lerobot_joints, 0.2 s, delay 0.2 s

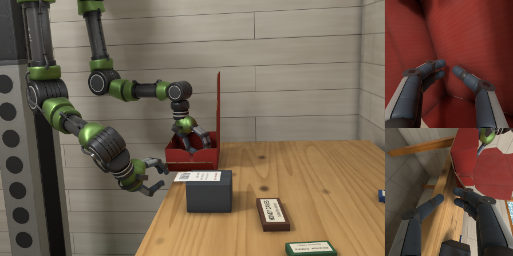R joints 41 -8 86 32 -84 -104, 420 -265 809, 50 81 -31, 16 27 95, 17, tips 0 -18 145, 12 16 146, -12 17 146. L joints -21 -1 91 0 -91 -4, 514 49 806, 59 -27 -76, -69 32 -65, 13, tips 0 16 145, 12 -15 146, -12 -14 146. Torso joints 687. Base. Camera 673 -1435 1187, -13 97 -19, 99 12 -4
{"right_j1.pos": 40.5, "right_j2.pos": -7.5, "right_j3.pos": 85.7, "right_j4.pos": 31.5, "right_j5.pos": -84.3, "right_j6.pos": -103.7, "right_grip.pos": 13, "right_thumb_x.pos": 0.0, "right_thumb_y.pos": -17.8, "right_thumb_z.pos": 145.4, "right_index_x.pos": 11.5, "right_index_y.pos": 15.8, "right_index_z.pos": 146.1, "right_middle_x.pos": -11.5, "right_middle_y.pos": 16.7, "right_middle_z.pos": 146.2, "left_j1.pos": -20.8, "left_j2.pos": -0.6, "left_j3.pos": 91.5, "left_j4.pos": -0.1, "left_j5.pos": -90.7, "left_j6.pos": -3.9, "left_grip.pos": 10, "left_thumb_x.pos": 0.0, "left_thumb_y.pos": 15.6, "left_thumb_z.pos": 145.2, "left_index_x.pos": 11.5, "left_index_y.pos": -14.6, "left_index_z.pos": 146.5, "left_middle_x.pos": -11.5, "left_middle_y.pos": -14.3, "left_middle_z.pos": 146.4, "t1.pos": 687.3, "forward.pos": 0.0, "left.pos": 0.0, "turn_left.pos": 0.0}

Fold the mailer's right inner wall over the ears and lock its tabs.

{"right_j1.pos": 33.6, "right_j2.pos": -4.5, "right_j3.pos": 91.5, "right_j4.pos": 31.4, "right_j5.pos": -93.8, "right_j6.pos": -102.1, "right_grip.pos": 26, "right_thumb_x.pos": 0.0, "right_thumb_y.pos": -24.9, "right_thumb_z.pos": 145.4, "right_index_x.pos": 11.5, "right_index_y.pos": 26.6, "right_index_z.pos": 146.9, "right_middle_x.pos": -11.5, "right_middle_y.pos": 25.2, "right_middle_z.pos": 147.1, "left_j1.pos": -20.8, "left_j2.pos": -0.3, "left_j3.pos": 89.8, "left_j4.pos": 0.0, "left_j5.pos": -89.5, "left_j6.pos": -4.0, "left_grip.pos": 27, "left_thumb_x.pos": 0.0, "left_thumb_y.pos": 37.1, "left_thumb_z.pos": 151.2, "left_index_x.pos": 11.5, "left_index_y.pos": -14.3, "left_index_z.pos": 146.7, "left_middle_x.pos": -11.5, "left_middle_y.pos": -14.3, "left_middle_z.pos": 146.5, "t1.pos": 686.6, "forward.pos": 0.0, "left.pos": 0.0, "turn_left.pos": 0.0}
